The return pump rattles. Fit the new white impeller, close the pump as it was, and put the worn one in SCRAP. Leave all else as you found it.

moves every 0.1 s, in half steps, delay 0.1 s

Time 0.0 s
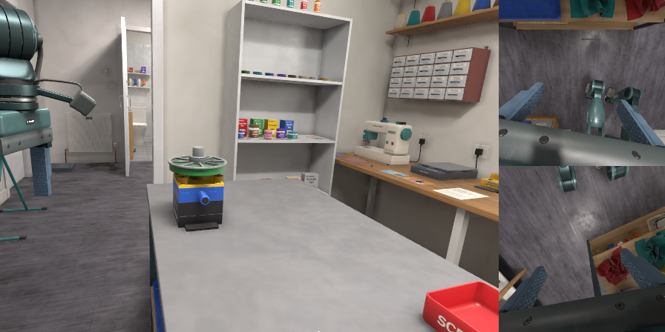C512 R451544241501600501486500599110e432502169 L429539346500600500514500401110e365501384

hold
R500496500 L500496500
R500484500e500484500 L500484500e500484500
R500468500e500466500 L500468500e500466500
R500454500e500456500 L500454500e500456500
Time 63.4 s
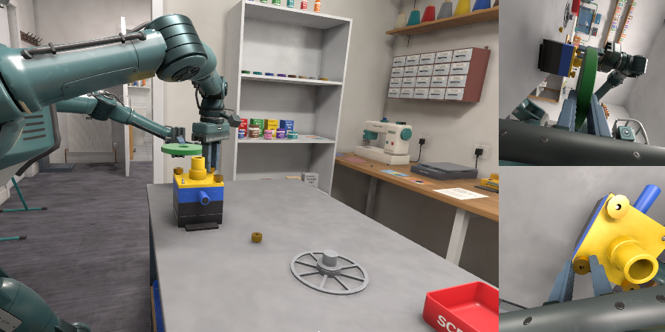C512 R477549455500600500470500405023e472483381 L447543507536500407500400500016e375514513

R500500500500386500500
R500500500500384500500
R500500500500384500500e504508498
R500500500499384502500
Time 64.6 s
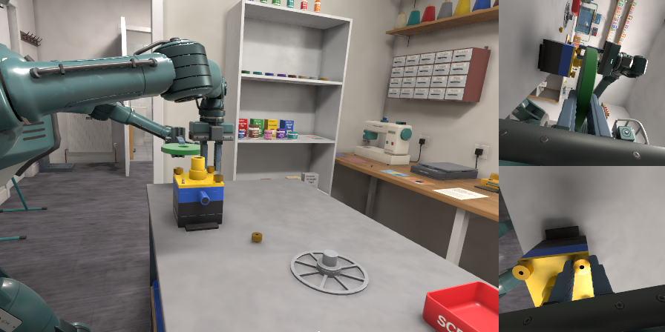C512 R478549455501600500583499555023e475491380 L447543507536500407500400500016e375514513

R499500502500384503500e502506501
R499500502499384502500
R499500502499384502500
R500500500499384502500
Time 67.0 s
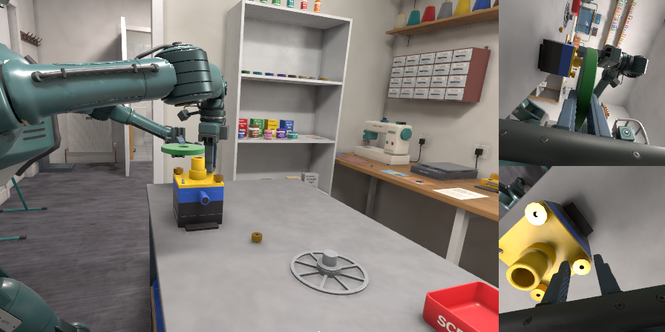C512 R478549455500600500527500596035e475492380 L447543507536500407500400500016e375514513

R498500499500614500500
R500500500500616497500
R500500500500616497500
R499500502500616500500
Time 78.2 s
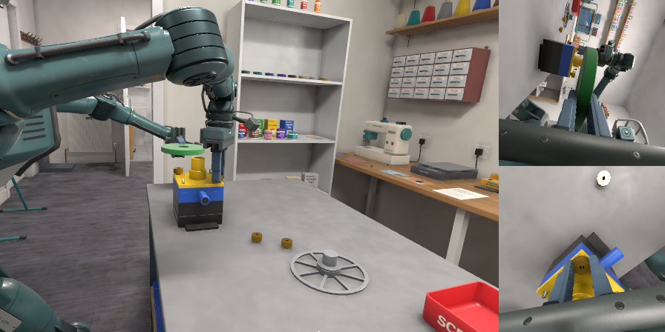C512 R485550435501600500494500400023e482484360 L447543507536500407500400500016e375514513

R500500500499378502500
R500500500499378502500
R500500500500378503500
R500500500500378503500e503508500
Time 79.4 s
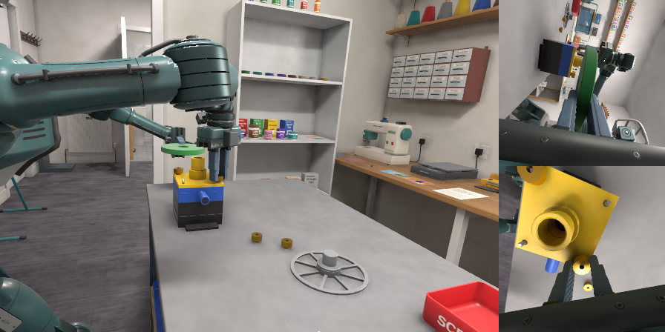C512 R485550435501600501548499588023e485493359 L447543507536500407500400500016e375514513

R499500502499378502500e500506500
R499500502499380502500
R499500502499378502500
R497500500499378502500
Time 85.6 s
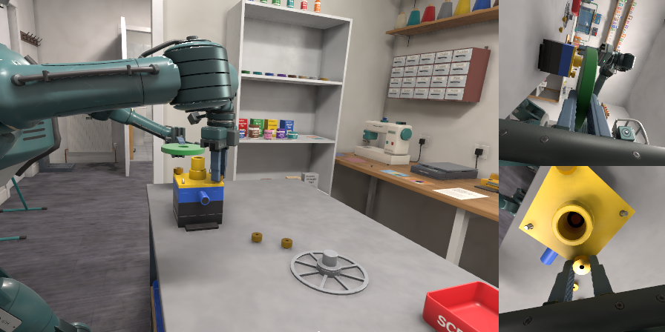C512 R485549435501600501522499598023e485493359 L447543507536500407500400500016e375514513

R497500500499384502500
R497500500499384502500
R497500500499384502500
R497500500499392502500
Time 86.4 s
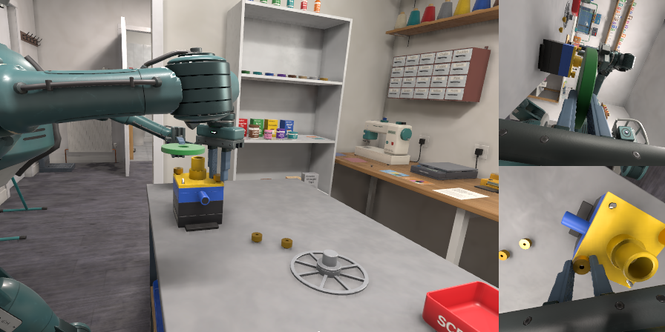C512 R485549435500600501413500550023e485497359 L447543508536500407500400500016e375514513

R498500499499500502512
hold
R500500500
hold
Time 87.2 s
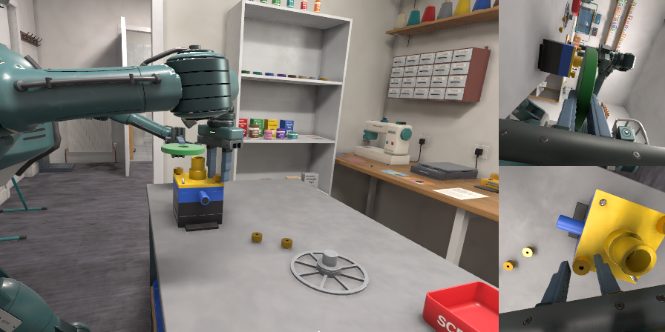C512 R485549435500600500435500576035e485496360 L447543508536500407500400500016e375514513

R500500500501616498500
R500500500500616500500
R500500500500616500500
R500500500500616500500
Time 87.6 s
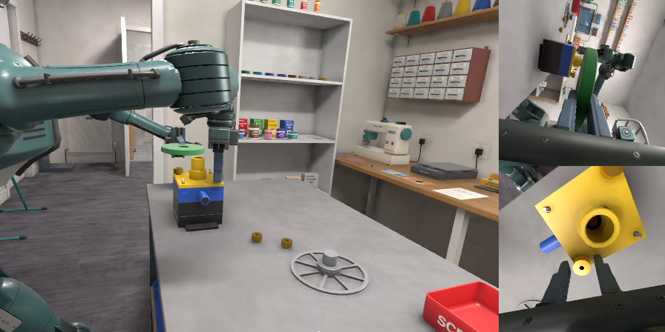C512 R485549435500600500504500600035e485495359 L447543508536500407500400500016e375514513

R500500500500616500500e497486500
R500500500498614499500
R500500500498616499500
R500500500500616500500
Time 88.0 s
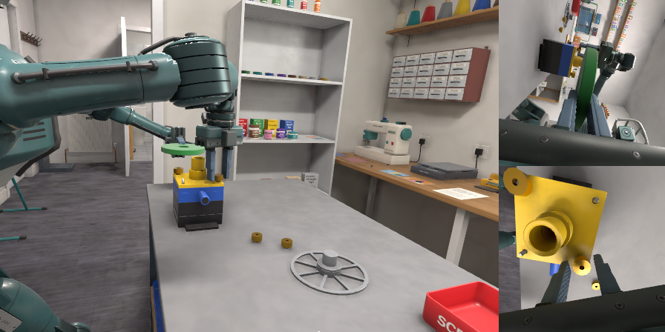C512 R485549435500600500578500563035e484492360 L447543507536500407500400500016e375514513

R500500500501616498500
R500500500501616498500
R500500500500616500500
R500500500500616500500e496482502
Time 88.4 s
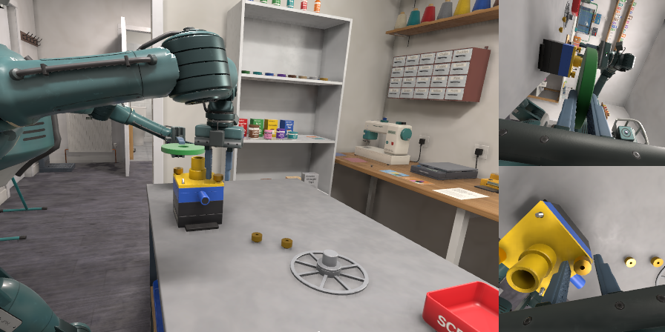C512 R485550435500600501596500472035e484490359 L447543508536500407500400500016e375514513

R500500500498616499500
R500498500498614499500
R500500500500616500500
R500500500500616500500
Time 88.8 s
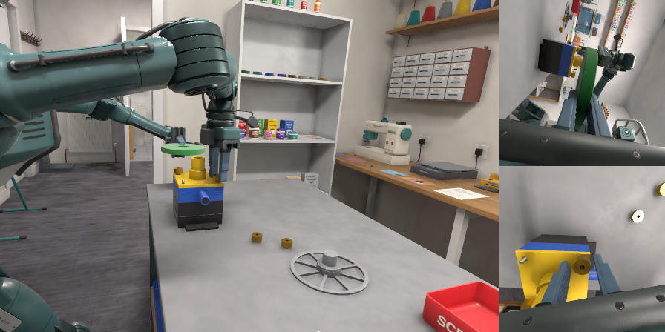C512 R485549435500600500541500409035e483487360 L447543508536500407500400500016e375514513

R500500500500616500500
R500500500498616499500
R500500500498608499464
R500500500500568500500
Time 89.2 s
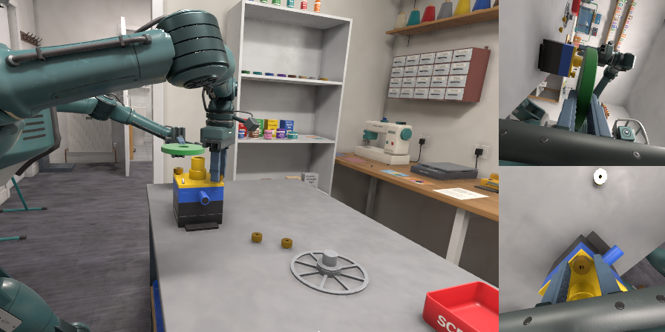C512 R485550435500600500469500405035e482485360 L447543507536500407500400500016e375514513

hold
R501500498500504500500
hold
hold
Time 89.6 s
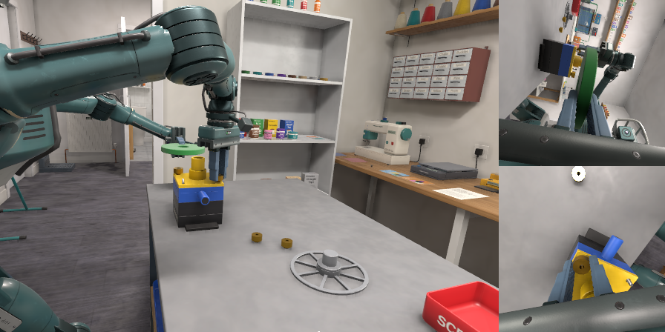C512 R485549435500600500450500413023e482484360 L447543508536500407500400500016e375514513

R500500500500492500500
R500500500500452500500e500502500
R500500500500408500500
R500500500500388500500
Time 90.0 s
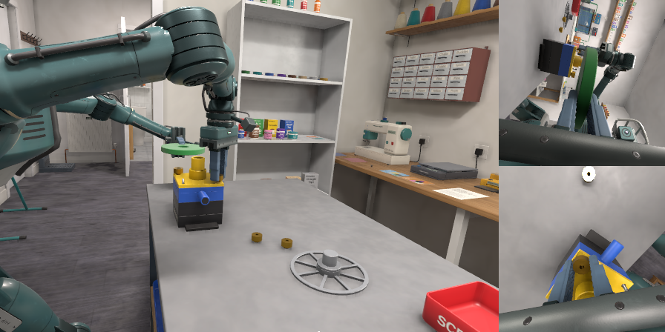C512 R485549435500600500472500404023e482484360 L447543507536500407500400500016e375514513

R502500501500386500500
R502500501502384501500
R502500501502384501500
R502500501502384501500e503508500
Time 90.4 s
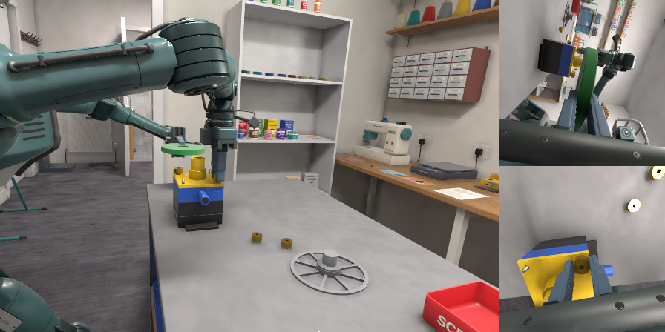C512 R485549435500600500562500422023e483488360 L447543507536500407500400500016e375514513

R500500503502384501500
R500500503502384501500
R500500503500384503500
R499500502500384503500
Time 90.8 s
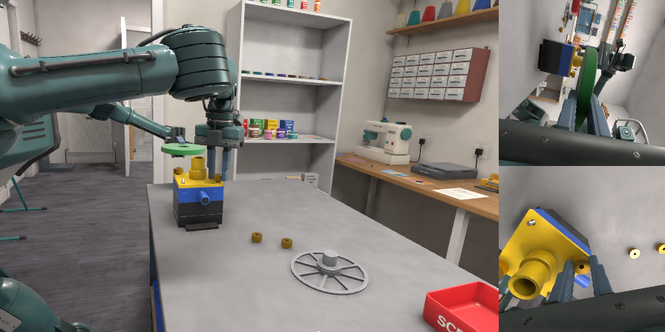C512 R485549435501600500600499496023e484490360 L447543507536500407500400500016e375514513

R499500502500384503500
R499500502500384503500
R499500502500384503500
R499500502500384503500e501504498
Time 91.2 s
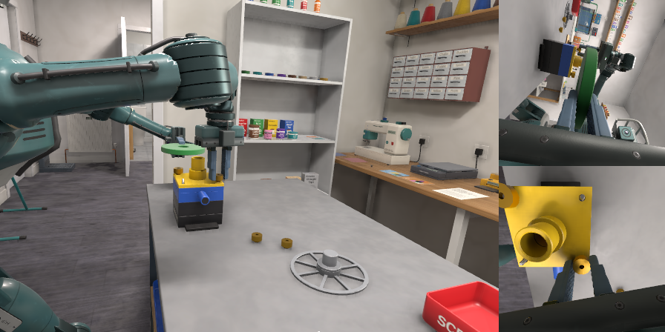C512 R485549435501600500576499565023e484493359 L447543507536500407500400500016e375514513

R499500502500384503500
R497500500499384502500
R497500500499384502500
R497500500499384502500
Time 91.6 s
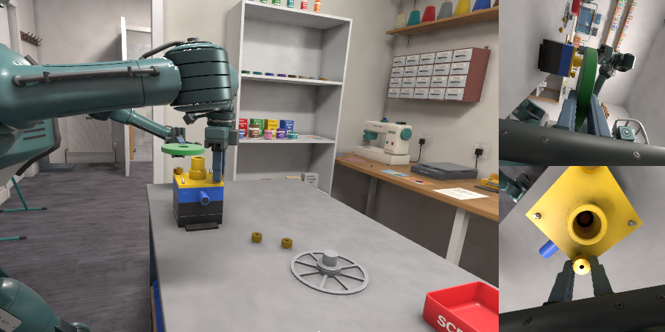C512 R485549435501600501501499600023e485494359 L447543508536500407500400500016e375514513

R497500500499384502500
R497500500499384502500
R497498500499390502500
R498498499499430502500
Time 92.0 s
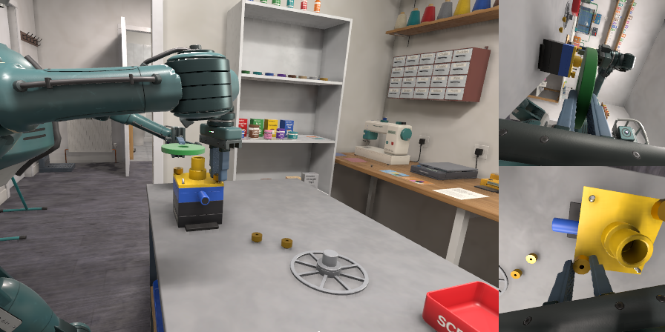C512 R485549435501600501425500566023e485496359 L447543508536500407500400500016e375514513

hold
hold
hold
R498500499497500500512
hold
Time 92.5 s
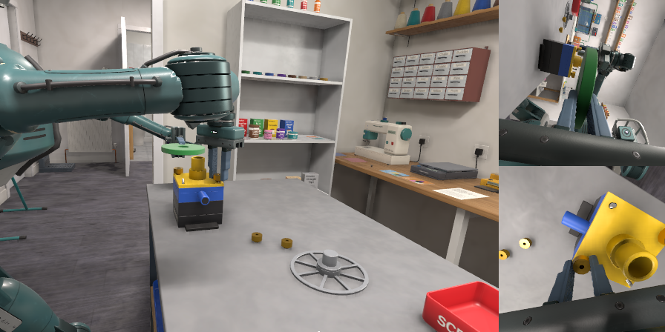C512 R485549435500600501413500550023e485497359 L447543508536500407500400500016e375514513

hold
hold
R500500500500526500500
R500500500500572500500e498490499
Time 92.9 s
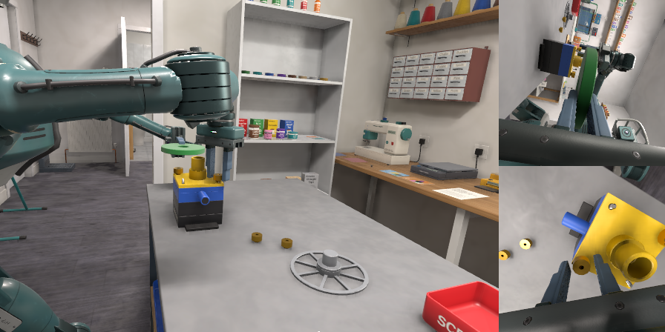C512 R485549435500600500413500549035e485497359 L447543508536500407500400500016e375514513

R500500500500604500500
R500500500500614500500
R500500500500616500500
R500500500500616500500
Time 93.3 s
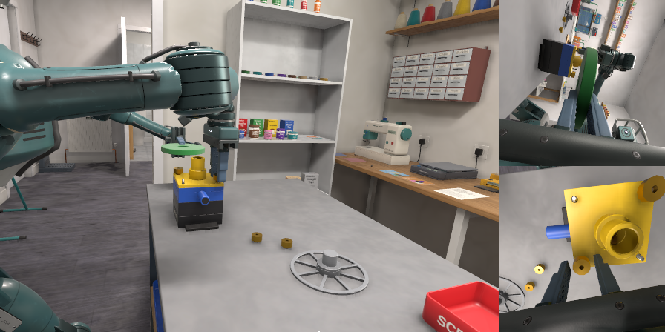C512 R485549435500600500472500596035e485495359 L447543508536500407500400500016e375514513

R500500500498614499500
R500500500498614499500
R500500500501616498500e498486499
R500500500501616498500
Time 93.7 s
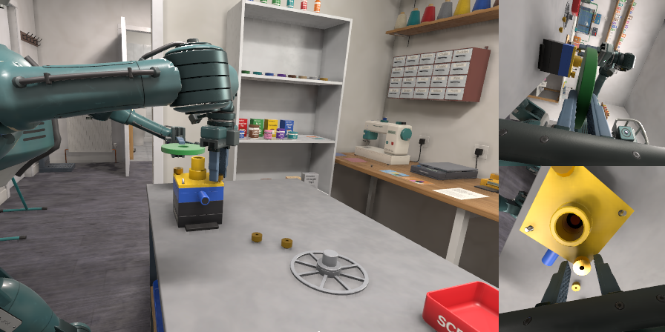C512 R485549435500600500544500590035e485494360 L447543508536500407500400500016e375514513

R500498500500616500500
R500500500500616500500
R500500500500616500500
R500500500498616499500
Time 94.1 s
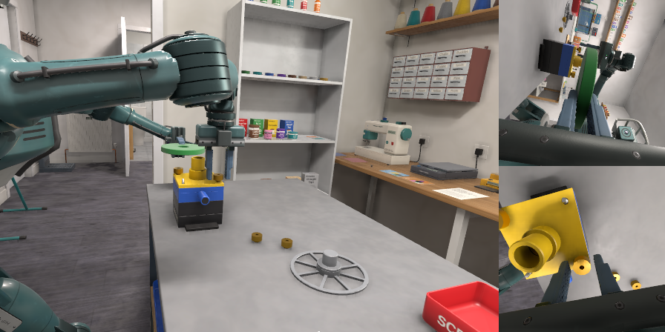C512 R485549435500600500597500525035e484492359 L447543508536500407500400500016e375514513

R500500500498616499500e495482504
R500500500500614500500
R500500500501616498500
R500500500498616499500
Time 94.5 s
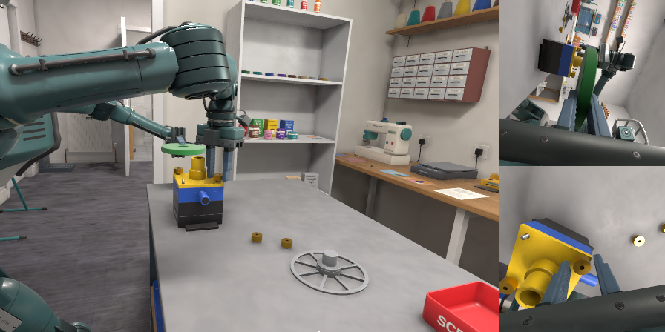C512 R485549435500600500582500443035e483489360 L447543508536500407500400500016e375514513

R499500502498616499500
R500500500500616500500
R501500498500616500500
R501500498500616500500
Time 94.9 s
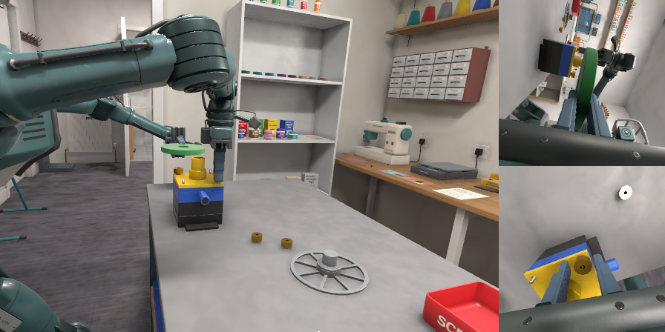C512 R485549435500600500510500401035e483486360 L447543508536500407500400500016e375514513

R499498502498590499464e492480504
R499500502500544500500
R500500500500512500500
hold
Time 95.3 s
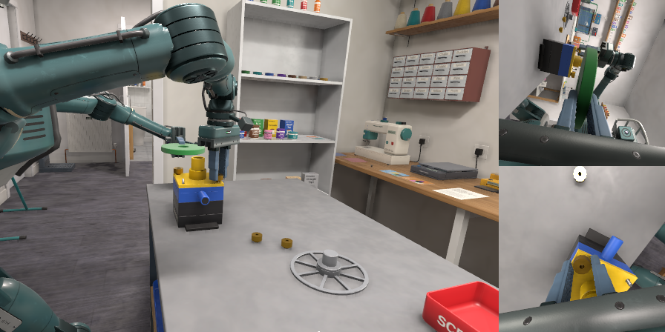C512 R485549435500600500450500413024e482483360 L447543508536500407500400500016e375514513

hold
hold
R500500500500472500500
R500500500500424500500
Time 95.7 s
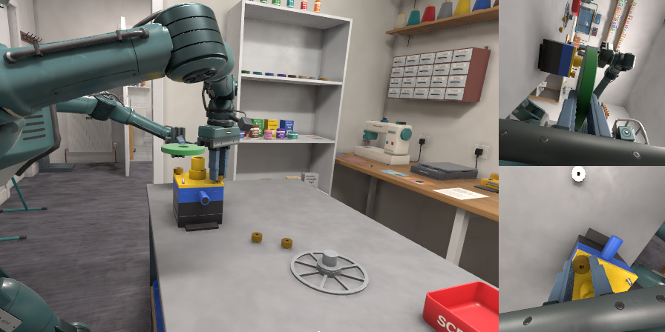C512 R485549435500600500452500412023e482483360 L447543508536500407500400500016e375514513

R500500500500392500500
R500500500502380501500
R502500501502378501500
R502500501500378500500
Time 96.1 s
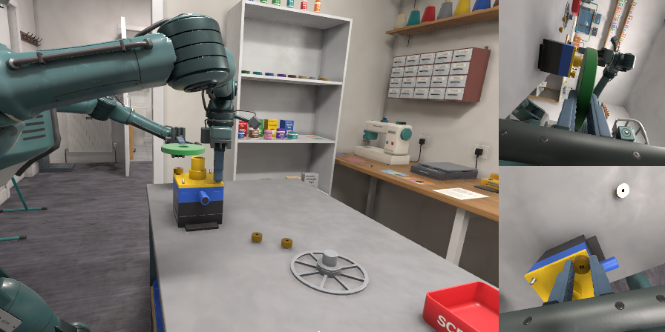C512 R485549435500600500539500408023e483487360 L447543507536500407500400500016e375514513

R502500501502378501500
R502500501502380501500
R500500503502380501500e502508497
R500500503502378501500
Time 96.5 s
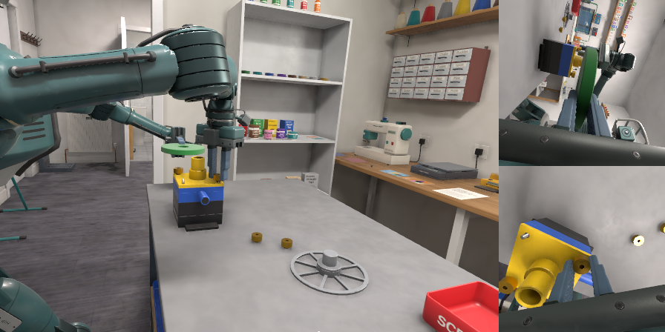C512 R485549435501600500592500462023e484490359 L447543507536500407500400500016e375514513

R499500502500378503500
R499500502500378503500
R499500502500378503500
R499500502500378503500
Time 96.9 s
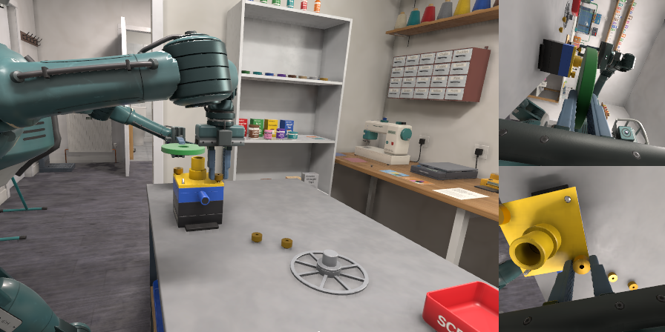C512 R485549435501600500587499549023e484492359 L447543507536500407500400500016e375514513

R499500502500378503500
R499500502499380502500e500504500
R497500500499378502500
R497500500499378502500
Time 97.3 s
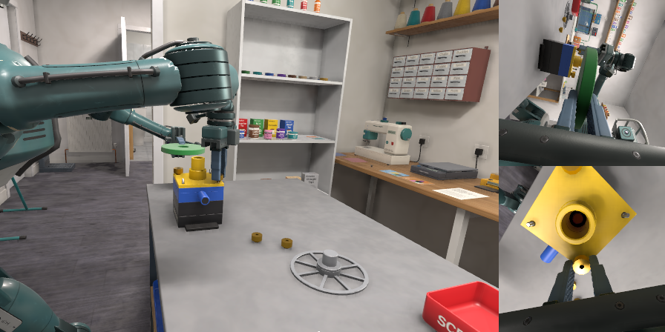C512 R485549435501600501517499599023e485494359 L447543507536500407500400500016e375514513

R497500500499378502500
R497498500499378502500
R497496500499378502500
R498494499499380502500
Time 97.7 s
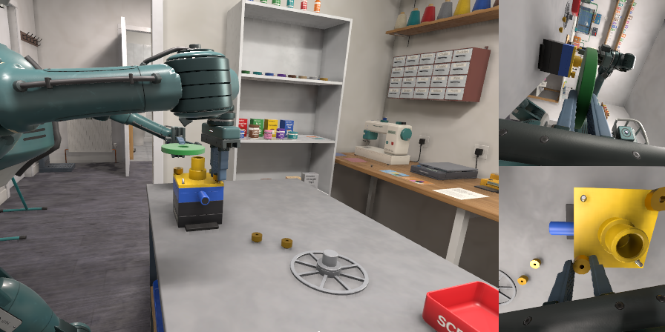C512 R485549435500600501425500566023e485496359 L447543508536500407500400500016e375514513

R498494499500406500500
R500498500500452500500
hold
R500500500
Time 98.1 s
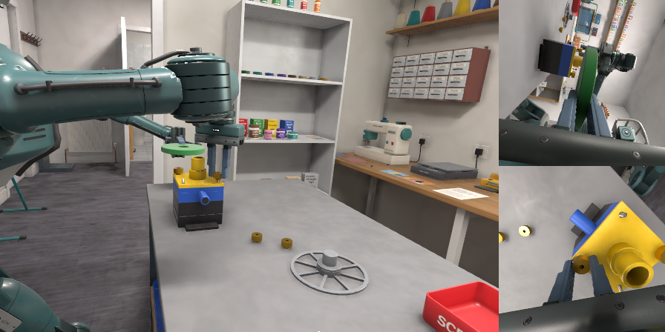C512 R485548435500600500404500528023e485497359 L447543508536500407500400500016e375514513

hold
R500494500
R500482500
R506476492500524500500e499480494
R518478478500564500500
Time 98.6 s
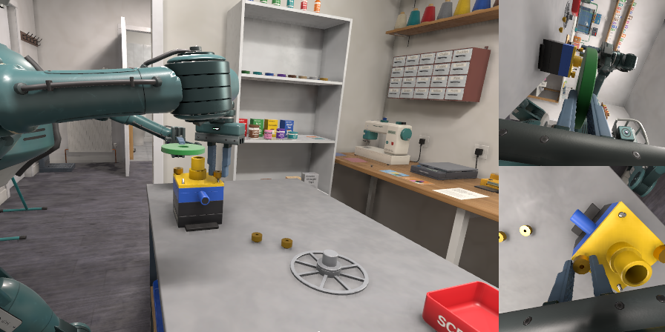C512 R485546435500600501404500529023e485496359 L447543508536500407500400500016e375514513

R529492466500594500500
R537514458500604500500
R539532454498606499500
R541540453500606500500
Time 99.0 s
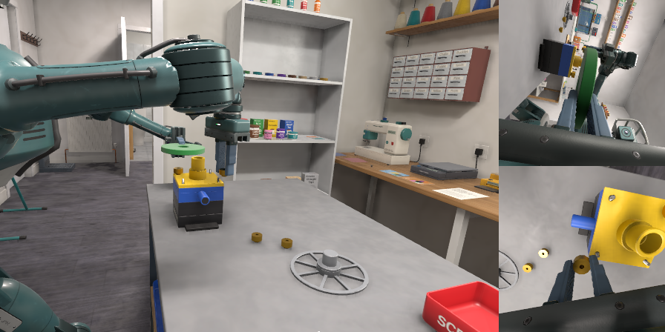C512 R491545428500600501437500578023e486494353 L447543507536500407500400500016e375514513

R539540454500606500500
R539540454500606500500e506510460
R539540454498606499500e504506463
R539540454498606499500
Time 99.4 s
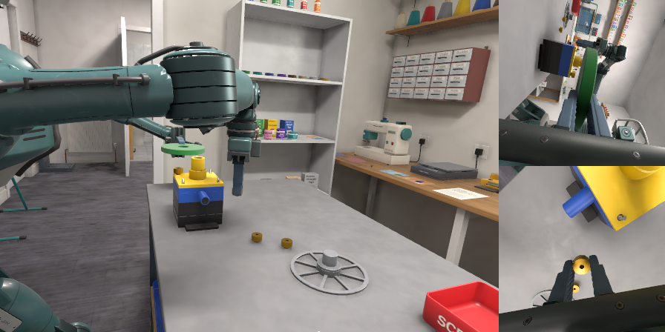C512 R499554419500600500511500599023e488497344 L447543508536500407500400500016e375514513

R539540454500606500500
R539538454500606500500
R537540455498606499500
R536544457498604499500
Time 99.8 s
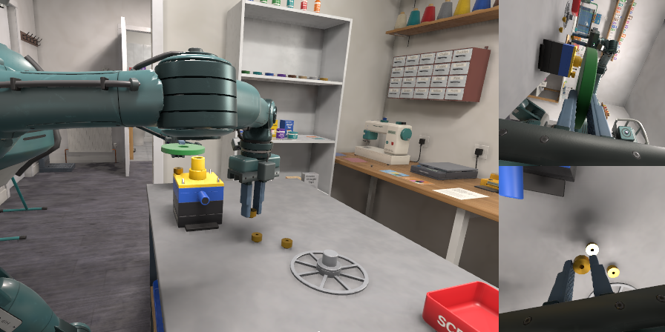C512 R509563407500600500584500554023e488501335 L447543507536500407500400500016e375514513

R534546463501600498500
R525546471501590498500
R515542482498566499500
R507536493498532499500e498508503
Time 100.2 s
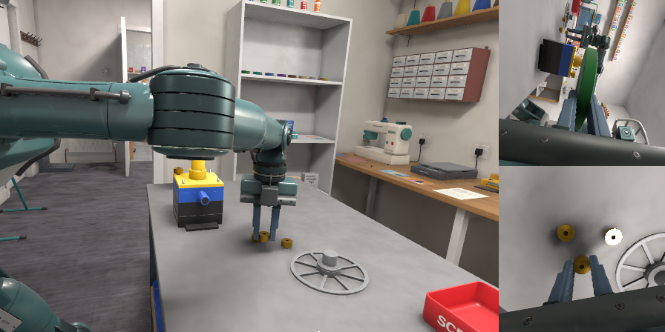C512 R515572400500600501600500494023e488505331 L447543507536500407500400500016e375514513

R501526498
hold
hold
hold
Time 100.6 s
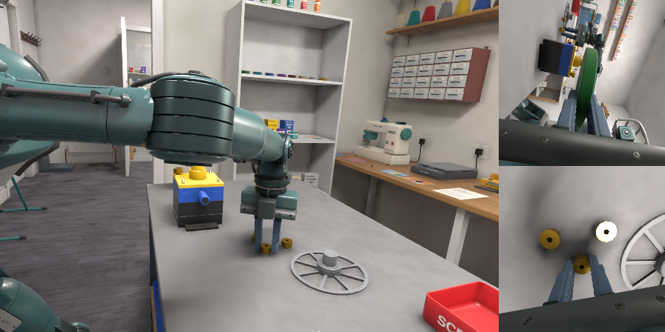C512 R516577399501600500598499479023e488506331 L447543507536500407500400500016e375514513

R499506502500500503512
hold
hold
hold
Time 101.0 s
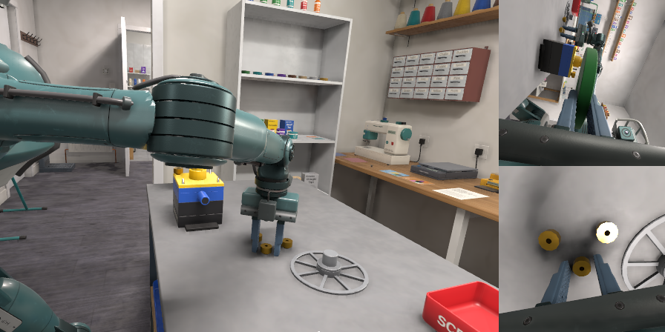C512 R516578400500600500598501479035e488507331 L447544508536500407500400500016e375514513

R500488500
R500470500
R490448508501516498500
R473434520498544499500
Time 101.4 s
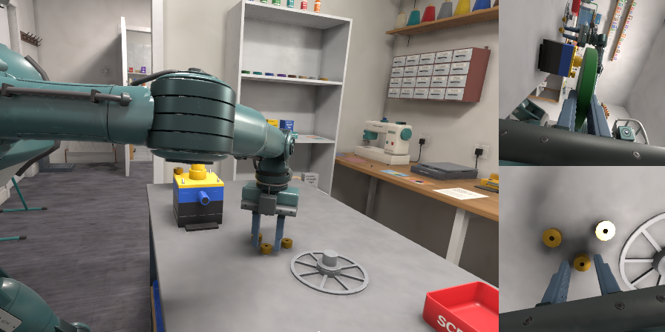C512 R516574400500600501598500478035e488505331 L447543507536500407500400500016e375514513

R455426537498566499500
R437424551500580500500
R427426559500586500500
R425428562497588500500e493450551
